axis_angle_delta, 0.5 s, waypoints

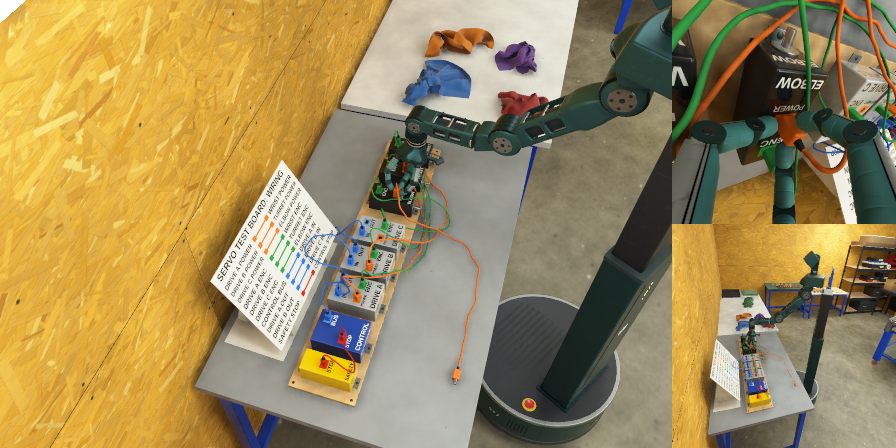R 542 238 92, -11 58 -81, -27 77 58, 23, tips 0 -16 149, 19 11 152, -19 11 152. Base. Camera -353 1190 1556, 49 -38 -78, -66 -75 -5

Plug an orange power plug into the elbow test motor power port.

position: 0.2 -1.2 2.2; rotation: -0.36 0.51 0.78 0.4; gripper: 4.0; thumb: 0.0 -2.0 0.6; index: 0.3 0.2 0.1; middle: -0.2 0.2 0.1
base: 0.0 0.0 -0.1
